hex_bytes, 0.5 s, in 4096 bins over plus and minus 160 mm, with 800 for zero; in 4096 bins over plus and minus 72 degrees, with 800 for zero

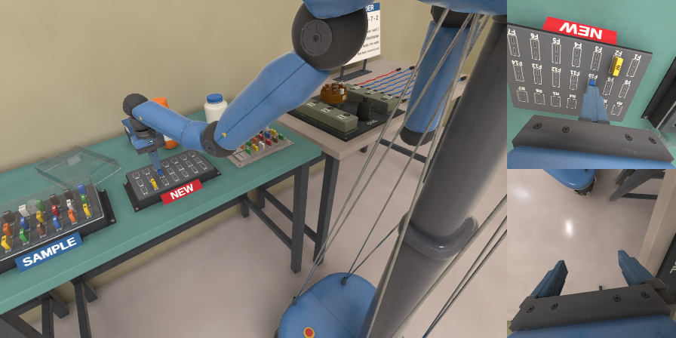R 674 567 1002, 0 100 0, -74 0 67, 94. L -377 523 757, 0 100 0, -83 0 -56, 0. Base. Camera 614, -4 60 80, 100 6 0

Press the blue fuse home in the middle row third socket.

8008008008008008000008007FF923800800800FF0800800800
